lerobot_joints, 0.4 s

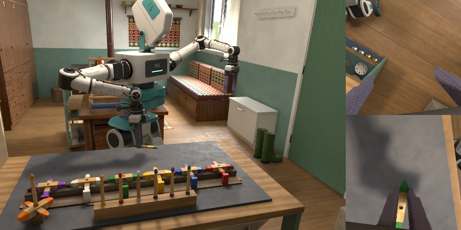R joints 94 86 -111 135 76 -73 22, 307 -328 80, 6 4 -100, -47 88 0, 17. L joints -30 122 28 95 117 -82 19, 440 419 258, 0 0 -100, 0 100 0, 128. Torso joints 368. Base. Camera 1126 -1214 630, -55 78 -31, 81 58 3
{"right_j1.pos": 93.7, "right_j2.pos": 86.4, "right_j3.pos": -111.4, "right_j4.pos": 135.1, "right_j5.pos": 75.8, "right_j6.pos": -73.4, "right_j7.pos": 22.4, "right_grip.pos": 13, "left_j1.pos": -30.3, "left_j2.pos": 122.0, "left_j3.pos": 27.8, "left_j4.pos": 95.2, "left_j5.pos": 116.8, "left_j6.pos": -81.6, "left_j7.pos": 19.1, "left_grip.pos": 100, "t1.pos": 368.0, "forward.pos": 0.0, "left.pos": 0.0, "turn_left.pos": 0.0}

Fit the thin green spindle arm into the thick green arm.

{"right_j1.pos": 92.6, "right_j2.pos": 92.6, "right_j3.pos": -108.8, "right_j4.pos": 127.0, "right_j5.pos": 77.5, "right_j6.pos": -73.8, "right_j7.pos": 37.0, "right_grip.pos": 0, "left_j1.pos": -30.3, "left_j2.pos": 122.0, "left_j3.pos": 27.8, "left_j4.pos": 95.2, "left_j5.pos": 116.8, "left_j6.pos": -81.6, "left_j7.pos": 19.1, "left_grip.pos": 100, "t1.pos": 368.0, "forward.pos": 0.0, "left.pos": 0.0, "turn_left.pos": 0.0}
